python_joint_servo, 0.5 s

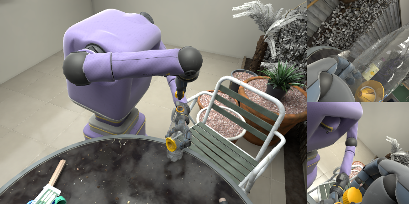R joints -36 129 56 85 151 -83 -74, 502 -280 1072, -1 1 -100, -18 98 1, 21, tips 16 18 105, 26 55 106, 7 55 106. L joints 57 -15 -70 50 143 -14 -18, 504 -288 831, -35 -93 -7, -93 35 -1, 58, tips 17 -5 106, 26 -79 107, 7 -79 107. Torso joints 232. Camera 651 -874 1515, -30 72 -63, 92 40 2
right.servo_j([-0.628, 2.258, 0.985, 1.478, 2.643, -1.455, -1.288])
right.gripper.move(0.021)
right.move_thumb(0.016, 0.018, 0.105)
right.move_index(0.026, 0.055, 0.106)
right.move_middle(0.007, 0.055, 0.106)
left.servo_j([1.002, -0.256, -1.225, 0.878, 2.491, -0.244, -0.319])
left.gripper.move(0.058)
left.move_thumb(0.017, -0.005, 0.106)
left.move_index(0.026, -0.079, 0.107)
left.move_middle(0.007, -0.079, 0.107)
torso.move(0.232)

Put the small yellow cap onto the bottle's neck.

right.servo_j([-0.683, 2.252, 0.971, 1.499, 2.613, -1.392, -1.328])
right.gripper.move(0.007)
right.move_thumb(0.026, 0.051, 0.092)
right.move_index(0.026, 0.034, 0.096)
right.move_middle(0.007, 0.042, 0.101)
left.gripper.move(0.044)
left.move_thumb(0.019, -0.030, 0.104)
left.move_index(0.026, -0.059, 0.105)
left.move_middle(0.007, -0.069, 0.107)
